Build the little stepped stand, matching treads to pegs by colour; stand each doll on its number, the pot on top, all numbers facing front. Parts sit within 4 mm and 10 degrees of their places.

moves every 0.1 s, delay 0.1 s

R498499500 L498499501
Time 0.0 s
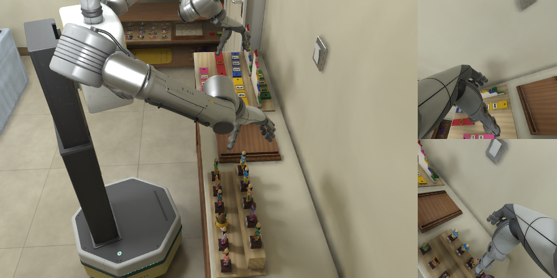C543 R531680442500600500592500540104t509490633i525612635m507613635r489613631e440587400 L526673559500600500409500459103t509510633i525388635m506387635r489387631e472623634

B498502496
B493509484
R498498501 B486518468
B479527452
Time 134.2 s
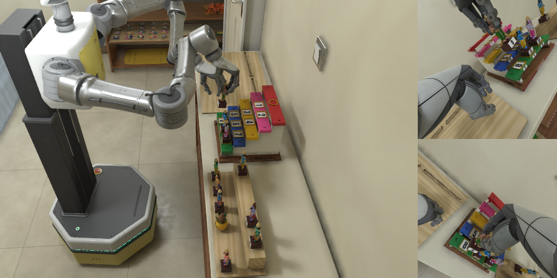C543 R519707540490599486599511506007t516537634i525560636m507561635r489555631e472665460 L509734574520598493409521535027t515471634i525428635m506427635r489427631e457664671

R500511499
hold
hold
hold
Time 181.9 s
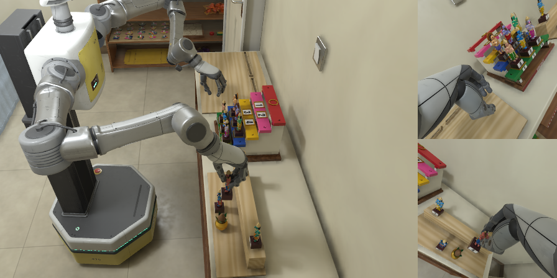C543 R518692416497600497600503506007t516538634i524562636m506561636r489555631e405648398 L509734574520598493409521535027t515471634i525428635m506427635r489427631e458664670

R529487552t499513496
R531487551499499501500t499513496
R531488550499499501500t499513496
R531488551498500500500t499513496e549502530
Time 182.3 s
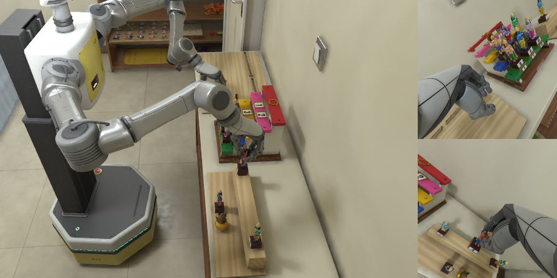C543 R531686437495600495600505507007t516538634i524562636m506561636r489555631e424652405 L509734574520598493409521535027t515471634i525428635m506427635r489427631e458664670

R529489552498500500500t499513496e547500533
R526489553498500500500t499513496e545497536
R523490555498500501500t499513496
R520491556t499513496
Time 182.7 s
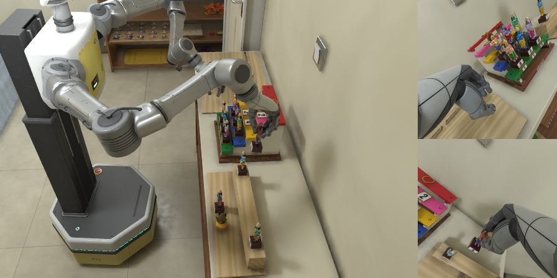C543 R544683458494600492600507506007t516538634i524562636m506561636r489555631e442652417 L509734574520598493409521535027t515471634i525428635m506427635r489427631e458664670

R516492558498500500500t498513496
R511493558498500500500t498513496i500492497
R503494559498499501500t498513496
R495497559t498513496e522496534
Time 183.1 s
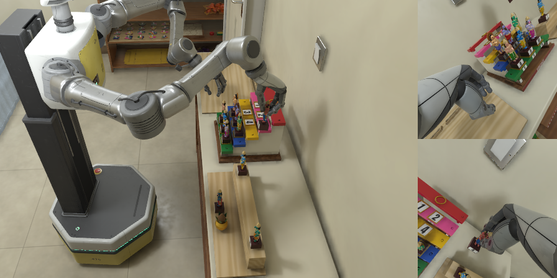C543 R551680481492599490599508506007t516538634i525562636m506561636r489555631e457650433 L509734574520598493409521535027t515471634i525428635m506427635r489427631e457664670

R488501558498500500500t498513496e518495531
R484504557t498513496
R483513554499500501500t498513496
R486521548t498513496
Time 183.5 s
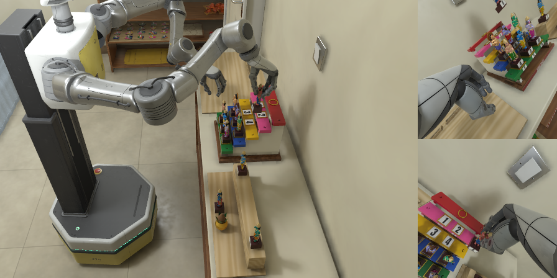C543 R547681506492599487599509506007t516538634i526562636m506561636r489555631e464649445 L509734574520598493409521535027t515471634i525428635m506427635r489427631e457664670

R493530533t498513496
R499532517t498513496
R500523505500500501500t498513496
R499510501t498513496
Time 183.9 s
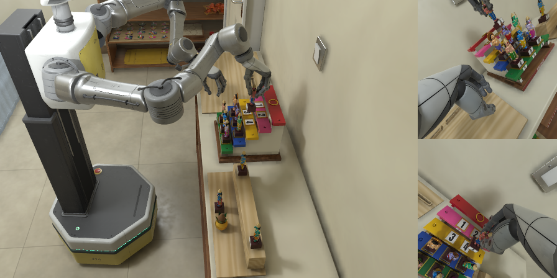C543 R545693518491599487599510506007t516538634i526562636m506561636r489555631e469654452 L509734574520598493409521535027t515471634i525428635m506427635r489427631e457664670

R499501500t498513496
Rt498513496
R499499499t498513496
Rt498513496
Rt498513496
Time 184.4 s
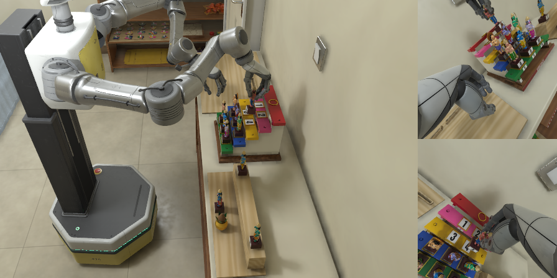C543 R545695518490599487599511506007t516538634i526562636m506561636r489555631e469656453 L509734574520598493409521534027t515471634i525428635m506427635r489427631e457664671

Rt498513496m500495497
R498499498t498513496
R498499497t498513496
Rt498513496
Rt498513496
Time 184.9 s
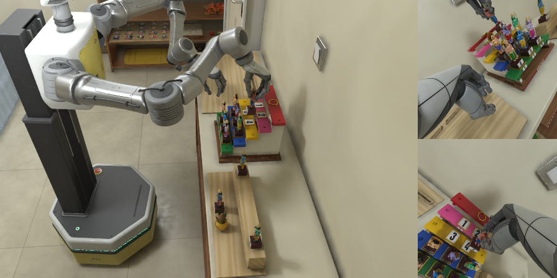C543 R545695517490599487599511506007t516538634i526562636m506561636r489555631e469656452 L509734574520598493409521535027t515471634i525428635m506427635r489427631e457664671

Rt498513496
Rt498513496
R499502500t498513496
R499511499499502501500t498513496
R499519499499503502500t498513496e502507504
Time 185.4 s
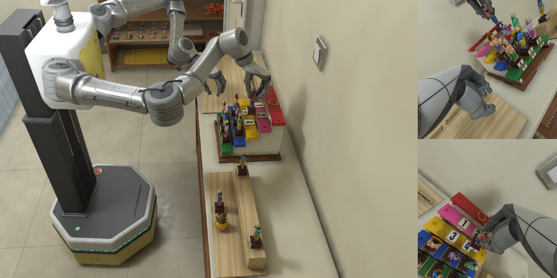C543 R545696517490599487599511506007t516538634i526562636m506561636r489555631e469656452 L509734574520598493409521535027t515471634i525428635m506427635r489427631e457664671

R500522499500502502500t498513496
R500519499t498513496m500495498
R499513500t497513496
R499507501t497513496
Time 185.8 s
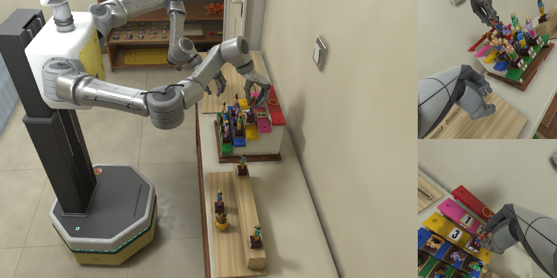C543 R545704517487598486599513504007t516538634i526562636m507561636r489555631e470660453 L509734574520598493409521535027t515471634i525428635m506427635r489427631e457664670

R502502504t497513496
R502500503501500499500t497513496
R497500498505500496500t497513496
R492501492508500493500t497513496
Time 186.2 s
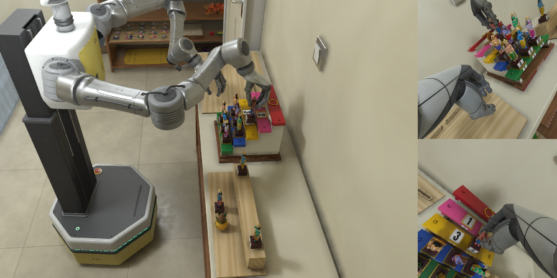C543 R546706518488599488599512504007t516538634i526562636m507561636r489555631e470661454 L509734574520598493409521534027t515471634i525428635m506427635r489427631e457664670

R491501489510500491500t498513496
R492501491509500492500t498513496
R495501495t498513496
R498500499502500499500t498513496
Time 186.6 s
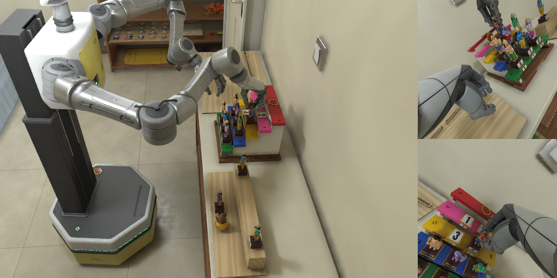C543 R543707515500600500600500504007t516538634i526562636m507561636r489555631e465666443 L509734574520598493409521535027t515471634i525428635m506427635r489427631e457664671

Rt498513496
Rt498513496
Rt498508498i499496499m500497499
Rt500501500i500499500m500499500
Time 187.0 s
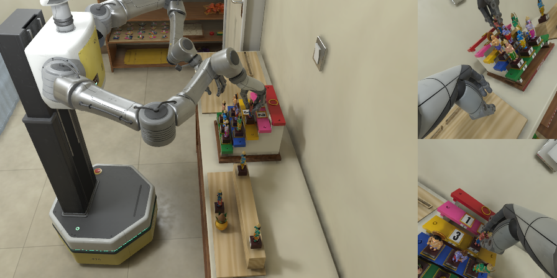C543 R543707516500600500600500504007t516538634i526562636m507561636r489555631e464667442 L509734574520598493409521534027t515471634i525428635m506427635r489427631e457664670

R499499500t500499500i500501500m500501500r500501500
hold
R499499500i500501500m500501500r500502500
Rt500499500i500501500m500501500r500502500
Rt499496500i500504500m500504500r500505500
Rt499492499i500507499m500509499r500509500
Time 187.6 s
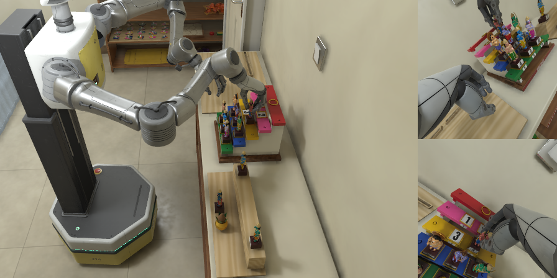C543 R543707516500600500600500504011t516535635i526563636m507562636r489557631e464667442 L509734574520598493409521535027t515471634i525428635m506427635r489427631e457664670

R499495500t499492499i499509499m500510499r500513500
R499485500t499496500i499506500r500512500
R498475499
R497468497t500501500
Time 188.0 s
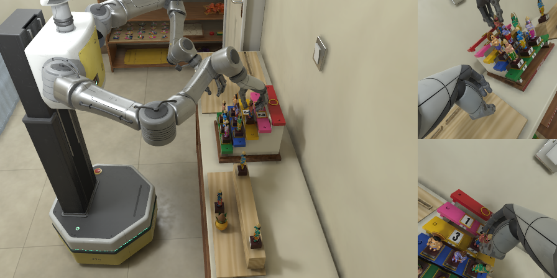C543 R543704516500600500600500504028t515528634i525572635m507572635r489570631e465665442 L509734574520598493409521535027t515471634i525428635m506427635r489427631e457664670

R495469489e496482494
R490478475e488486481
R485491461
R482501452
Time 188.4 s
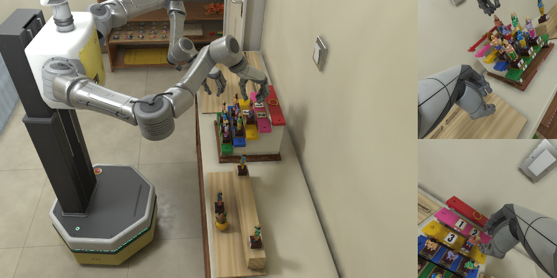C543 R542693511500600500600500504028t515529634i525573635m507573635r489573631e462659439 L509734574520598492409521535027t515471634i525428635m506427635r489427631e457664670

R481505448500499500500
R480504447
R480501447e465497464
R480500447e463492467
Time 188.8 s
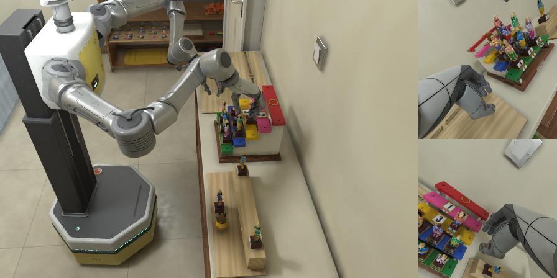C543 R534694490500600500600500505028t515529634i525573635m507573635r489573631e449659422 L509734574520598493409521535027t515471634i525428635m506427635r489427631e457664671

R480502448
R480508449
R481514450500499500500
R482521451
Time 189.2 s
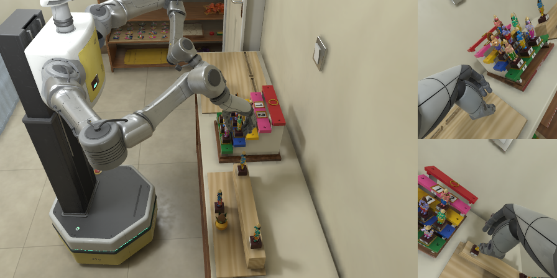C543 R526696469500600500600500506028t515529634i525573635m507573635r489573631e432657409 L509734574520598493409521535027t515471634i525428635m506427635r489427631e457664671

R482525453
R483527455
R483530456
R484533459
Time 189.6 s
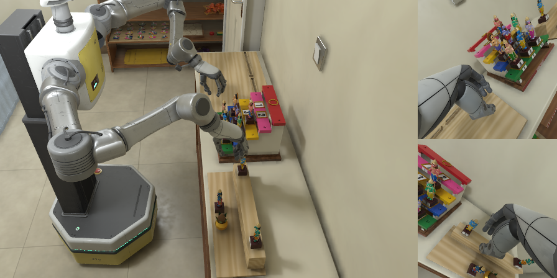C543 R518706449500600500600499506028t515529634i525573635m507573635r489573631e416657401 L509734574520598493409521535027t515471634i525428635m506427635r489427631e457664671

R486535464
R490535475
R493530486e496507498
R497518495e501504500
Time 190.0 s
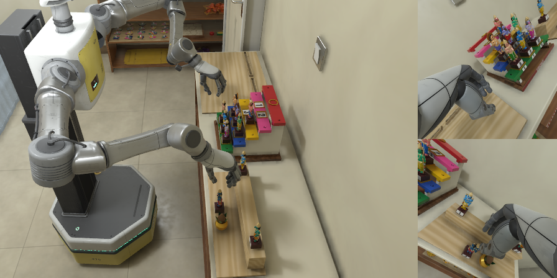C543 R513720434500600500600500506028t515529634i525573635m507573635r489573631e406658397 L509734574520598493409521535027t515471634i525428635m506427635r489427631e457664671

R499506499
R499501501
hold
hold
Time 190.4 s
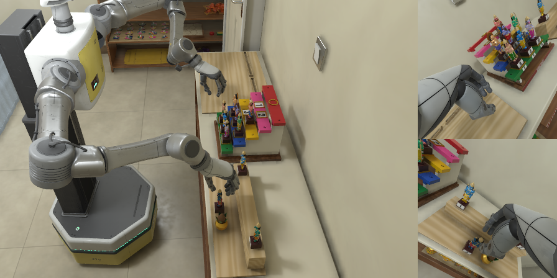C543 R512726433500600500600500506028t515529634i525573635m507573635r489573631e405659397 L509734574520598493409521535027t515471634i525428635m506427635r489427631e457664670

hold
hold
hold
R499498503
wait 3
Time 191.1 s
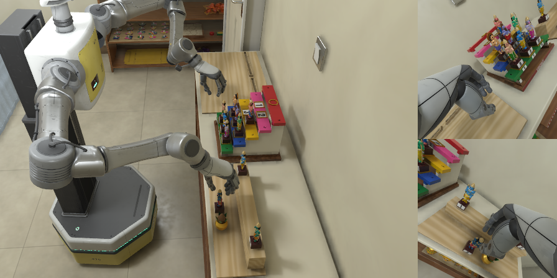C543 R512726433500600500600500506028t515529634i525573635m507573635r489573631e405659397 L509734574520598493409521535027t515471634i525428635m506427635r489427631e457664670

R500509502
R500519502t500501500i500498500m499499500r500499500
R499527502t501504500i500495500m499495500r500496500
R498526501i500495500
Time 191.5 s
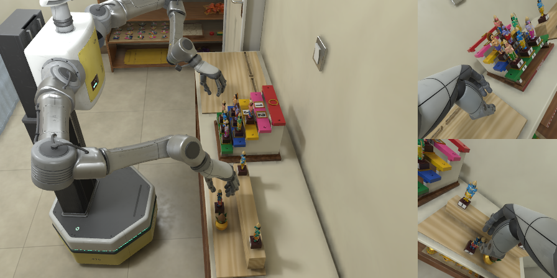C543 R513729433500600500600500506028t515529634i525572635m507573635r489573631e406661397 L509734574520598493409521535027t515471634i525428635m506427635r489427631e457664670

R499517502t501504500i500495500m500495500r500496500
R499506501t501503500i500495500m500495500r500496500
R499500501t500503500i500495500m500495500r500496500
Rt500503500i500494500m500495500r500495500
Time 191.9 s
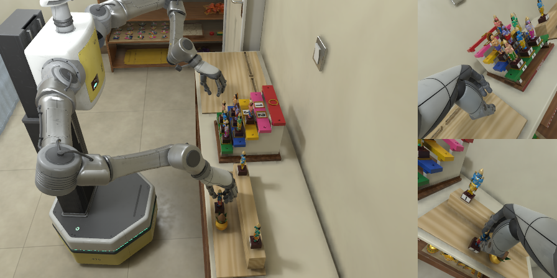C543 R512737434500600500600500506017t516533634i525566636m506567635r489568631e407665397 L509734574520598493409521535027t515471634i525428635m506427635r489427631e457664670

Rt501503500i500494500m500495500r500495500
Rt501503500i500494500m500495500r500495500
Rt500499500i500499499m500495500r500495500
Rt500504499i499497498m500500499r500494500
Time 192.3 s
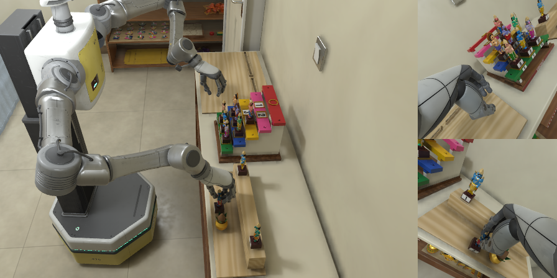C543 R512737434500600500600500506009t516535634i525560636m506561636r489562631e407665397 L509734574520598493409521535027t515471634i525428635m506427635r489427631e457664670

Rt501510497i499495498m500500499r500495500
Rt502515496i499493498m500499499
R499497500t501513496m500497498
R499494501t501512496i498492497m500495498r500499500
